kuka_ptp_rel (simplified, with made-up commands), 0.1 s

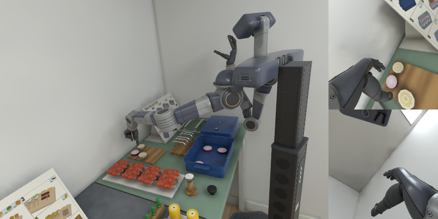R joints -35 18 25 133 -8 26 12, 334 -154 630, 66 13 74, -69 -27 67, 96, tips 15 -12 123, 21 106 124, 4 106 125, -13 107 122, -28 104 102. L joints 52 78 -93 48 98 -45 -25, 649 410 108, 0 0 -100, -97 24 0, 71, tips 15 -3 124, 24 -89 125, 6 -90 125, -10 -40 66, -21 -39 60. Torso joints 686. Base. Camera -374 971 694, 73 -60 -33, -66 -74 -13

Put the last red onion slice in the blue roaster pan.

L: PTP_REL {A1 -1.53, A2 -1.02, A3 0.30, A4 -2.68, A5 -0.36, A6 1.02, A7 0.09}
L: GRIP(71.6)
